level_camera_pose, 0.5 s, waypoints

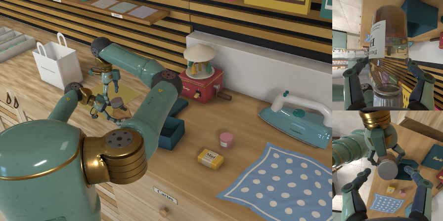R -231 644 973, 0 100 0, 31 0 95, 53, tips 0 -33 96, 0 32 97. L -212 718 964, 86 47 -21, 24 0 97, 51, tips 0 33 96, 0 -29 96. Camera 877, -5 59 80, 100 8 0
R442661493500600500531500595053t500500500i500500500 L447679491586547479524500597051t500500500i500500500

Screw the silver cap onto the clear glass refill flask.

R441661494500600501524499597054t500499500 L447679491586547479524500597036t500463488i500544477
